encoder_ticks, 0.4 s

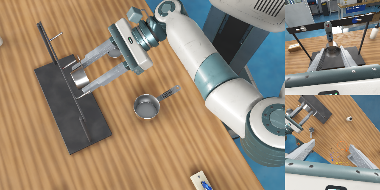R joints 10 125 15 109 132 -101 24, 367 -478 1215, 0 0 -100, 0 -100 0, 128. L joints 91 -10 -103 118 -161 89 102, 505 -281 957, 76 -51 -41, -56 -83 0, 53. Torso joints 624. Camera 742 -23 1639, -36 -15 -92, -48 88 5
2167,3469,2218,3283,3548,904,2322,128,3078,1931,877,3387,212,3064,3213,53,624

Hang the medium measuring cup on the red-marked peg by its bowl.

2168,3469,2217,3284,3548,904,2322,128,3072,1928,886,3342,234,3027,3195,38,624
